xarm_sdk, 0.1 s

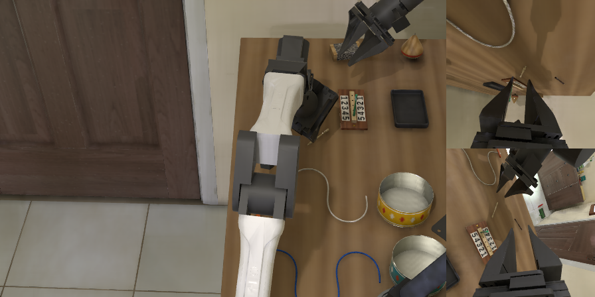R 415 -314 160, 29 76 -58, 58 34 74, 28. L 390 -177 50, 5 -59 -81, 100 6 2, 28. Camera -313 611 1098, 54 -44 -72, -66 -75 -4
right.set_servo_cartesian([415.1, -314.1, 160.1, 128.2, -19.9, 143.8])
right.set_gripper_position(321)
left.set_servo_cartesian([389.7, -177.2, 50.0, 178.9, 36.3, 92.8])
left.set_gripper_position(317)

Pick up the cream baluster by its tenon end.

left.set_servo_cartesian([390.0, -177.7, 49.9, 178.7, 36.4, 92.4])
left.set_gripper_position(249)
